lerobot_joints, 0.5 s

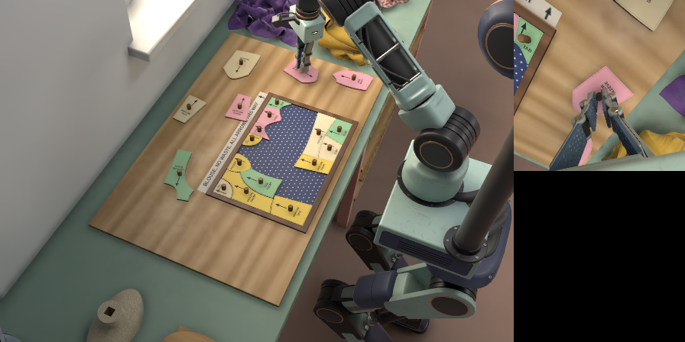R joints 10 49 -40 90 37 55 -111, 470 -333 42, 0 0 -100, 75 -66 0, 11. Torso joints 268. Base. Camera 62 887 1220, 25 -55 -80, -91 -42 0
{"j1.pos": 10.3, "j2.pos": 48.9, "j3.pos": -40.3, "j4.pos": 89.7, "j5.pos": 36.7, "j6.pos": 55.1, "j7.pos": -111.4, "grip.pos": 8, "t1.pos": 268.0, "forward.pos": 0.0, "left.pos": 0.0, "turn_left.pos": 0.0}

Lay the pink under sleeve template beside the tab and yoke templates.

{"j1.pos": -0.9, "j2.pos": 45.9, "j3.pos": -51.1, "j4.pos": 96.9, "j5.pos": 41.4, "j6.pos": 57.5, "j7.pos": -80.2, "grip.pos": 0, "t1.pos": 267.9, "forward.pos": 0.0, "left.pos": 0.0, "turn_left.pos": 0.0}
